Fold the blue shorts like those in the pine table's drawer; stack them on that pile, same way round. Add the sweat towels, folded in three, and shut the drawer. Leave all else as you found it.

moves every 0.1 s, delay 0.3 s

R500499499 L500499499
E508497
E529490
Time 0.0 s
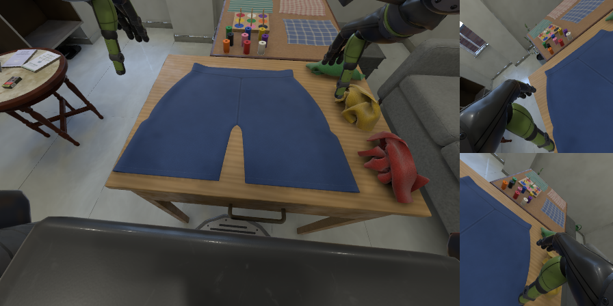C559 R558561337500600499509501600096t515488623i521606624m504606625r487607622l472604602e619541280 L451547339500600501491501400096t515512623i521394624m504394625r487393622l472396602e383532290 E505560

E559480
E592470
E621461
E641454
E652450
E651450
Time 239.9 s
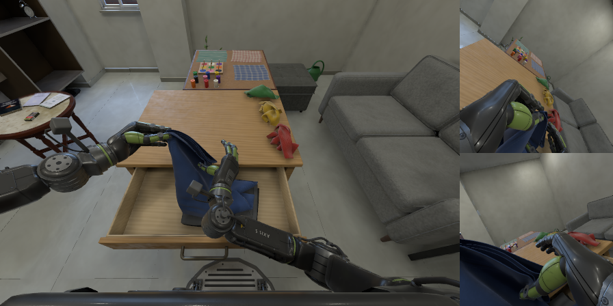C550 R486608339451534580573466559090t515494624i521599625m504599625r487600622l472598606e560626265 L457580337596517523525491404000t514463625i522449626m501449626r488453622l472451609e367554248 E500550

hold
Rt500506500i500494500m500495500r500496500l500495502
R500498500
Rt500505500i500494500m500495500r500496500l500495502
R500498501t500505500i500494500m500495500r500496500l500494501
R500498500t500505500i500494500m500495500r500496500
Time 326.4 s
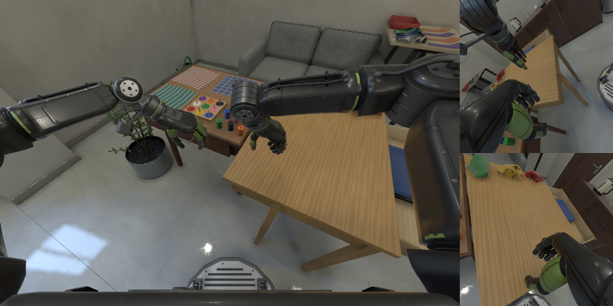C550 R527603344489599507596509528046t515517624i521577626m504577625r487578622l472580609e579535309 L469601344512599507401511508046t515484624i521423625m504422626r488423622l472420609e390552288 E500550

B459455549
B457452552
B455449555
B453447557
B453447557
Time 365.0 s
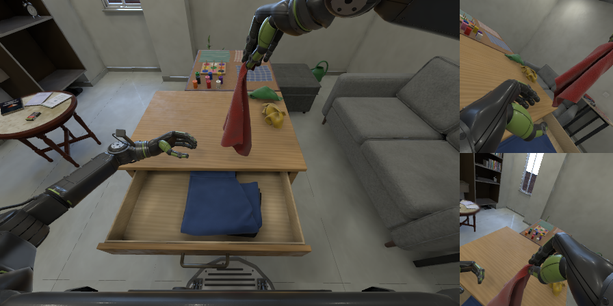C550 R511541355462591517477473594000t515536625i522551626m505551627r487547622l473549609e604517288 L465611349592518466464508407038t515478624i521426625m504424625r488425622l472423609e388594272 E500550

R502502494504485499500 L501497499501502502500m500499500e504504501
R502502494504485500500 L502497499501502502500e504503503
R502503494503485500500 L502496500501502502500e502500503
R502503495503485499500 L502497499501502502500
R502503494503485499500 L502497499501502502500
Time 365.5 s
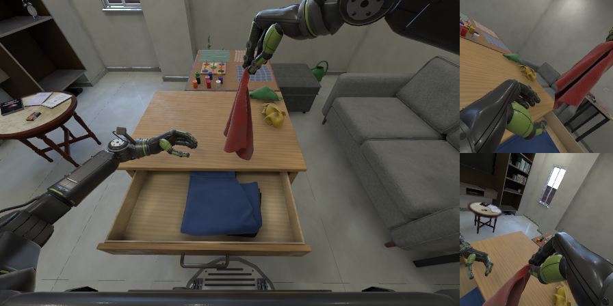C550 R512543352460591513453468582000t516536625i522551626m505551627r487547622l473549609e608524288 L465610349590523464461509408039t515480625i521426626m504426625r488425622l472423609e390595273 E500550

R501502494504485499500 L502497500502501503500
R501502494504485499500 L502497500502501503500
R501502494504484499500 L502497499501502502500
R502503494503484499500e498511506 L502497499501502502500
R501503495503485499500 L502498499501502502500
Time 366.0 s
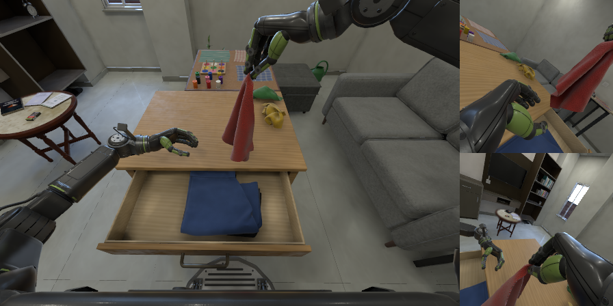C550 R512545350459591507432464564000t516536625i522551626m505551627r487547622l473549609e609532290 L466609349588528462458509410040t515480625i521426626m504425625r488425622l472423609e390594275 E500550

R501502495504485499500 L502498499501502502500
R501503494504485499500 L502499499502501502500
R502503494503485499500 L502498499502501502500
R502502494503485499500 L502498499501502502500
R501502494504485499500 L502498499501502502500
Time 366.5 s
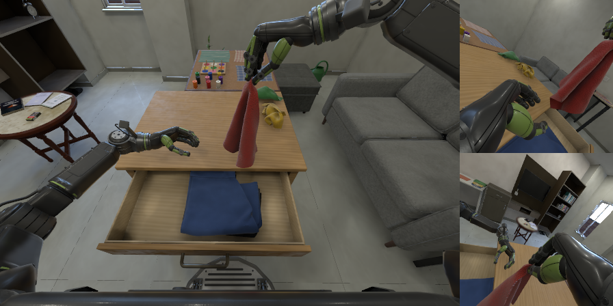C550 R513547347459591501416462539000t517536625i522551626m505550627r487547622l473549609e608538293 L467609349586532459454509412040t515480625i521426626m504425625r488425622l472423609e390593276 E500550

R501503495504485498500 L502499499501502502500
R501503495503485498500 L502498499501502502500
R501502494503486499500e491501507 L502498500502501503500
R501502494504486499500 L503499500502501503500
R502503494504485499500 L503499499501502502500
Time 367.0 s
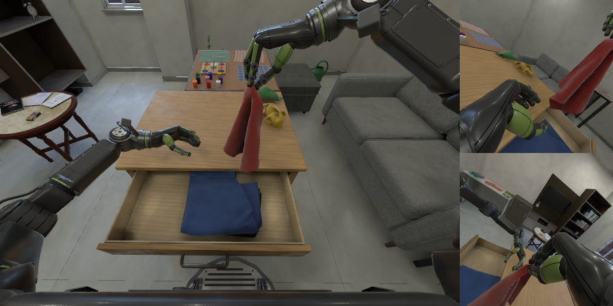C550 R513549344462592496408462512000t517536625i522551626m505550626r487547622l473549609e603542298 L468609349583536457451510413040t515480625i521426626m504425625r488425622l472423609e391592278 E500550

R502503494503485499500 L503498499501502502500
R501503495503485499500 L503498499501502502500
R501502495503485498500 L503498499501502502500
R501502494503485498500 L503499499501501502500
R501503493504485499500 L503499499502501502500
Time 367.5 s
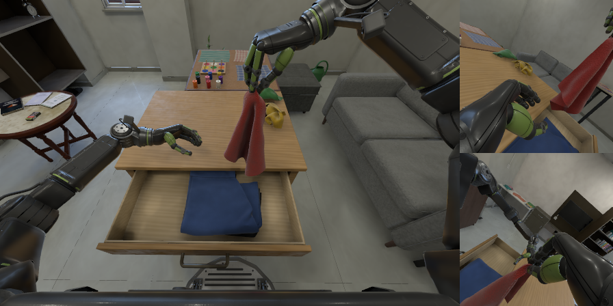C550 R514551342465593492408464484000t518536625i522551626m505549626r487547622l473549609e598543302 L469608349580540456448510415040t515480625i521426626m504425625r488425622l472423609e391590280 E500550

R501503494504485499500 L503498499502502502500
R502503494503486499500e487496508 L504498499501502502500
R501503494503486499500 L504498499501501503500
R501502494504485499500 L503499499501502503500
R501503494504485498500 L503499499501502502500
